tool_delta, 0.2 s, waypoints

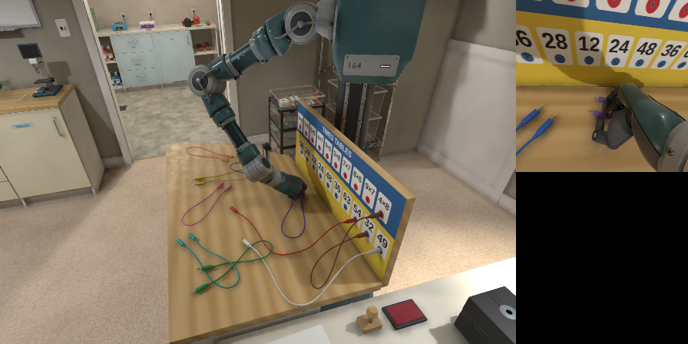R 100 677 894, 7 88 47, 99 -1 -14, 12, tips 17 27 106, 18 66 108, 6 43 74, -10 40 66, -21 39 60. Base. Camera 689, -2 55 84, 100 4 0

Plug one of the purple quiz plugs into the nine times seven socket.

R494500510500500500501t500500500i500500500m500501500r500500501l500500500 B500500500
